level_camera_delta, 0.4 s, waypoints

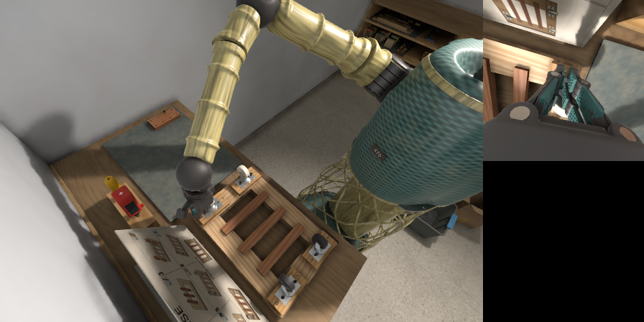R -79 703 291, 0 100 0, -69 0 72, 8. Base. Camera 1652, 6 81 58, 100 -8 0

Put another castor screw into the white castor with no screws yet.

R501509501500500500492 B500500500
